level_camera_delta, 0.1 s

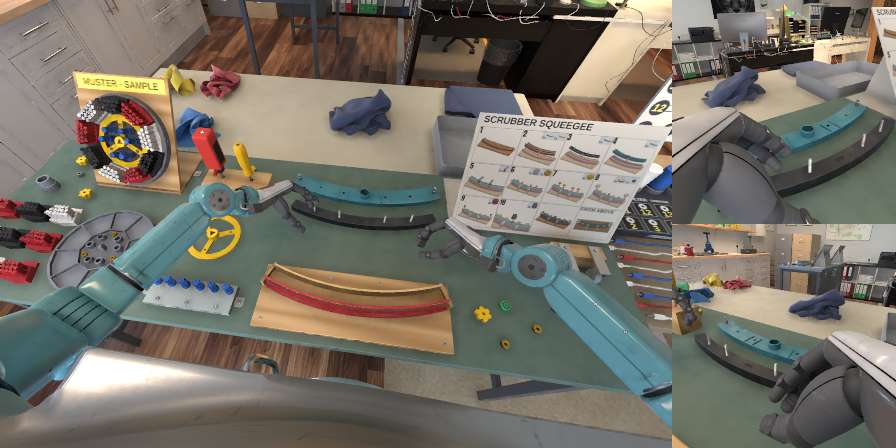R 196 543 317, -65 76 3, -4 -8 100, 13, tips 15 32 125, 21 61 125, 4 61 125. L -74 545 414, 63 76 -14, -31 8 -95, 65, tips 15 -7 127, 23 -90 128, 4 -83 129. Base. Camera 651, 0 82 58, 100 0 0

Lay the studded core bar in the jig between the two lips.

R500500500500500500501t500500500i500500500m499500500 L500500500500500500531t500519496i501484496m502477496 B500500500
